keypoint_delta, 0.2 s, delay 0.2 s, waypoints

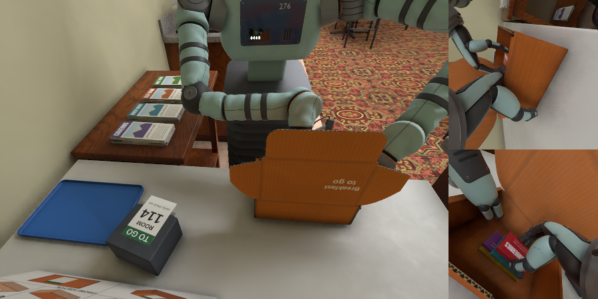R 170 480 402, -2 100 -1, -11 -1 -99, 40, tips 13 13 104, 18 65 105, 3 66 105. L 285 511 357, -6 87 -49, 100 1 -9, 36, tips 13 -16 105, 18 -64 105, 4 -64 105. Base. Camera 1324, -4 66 75, 100 6 0

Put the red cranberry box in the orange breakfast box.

R501500500500500505499500496t500499500i500501500m500501500 L500500500491500501511500499t500494499i500504500m500504500 B500499500
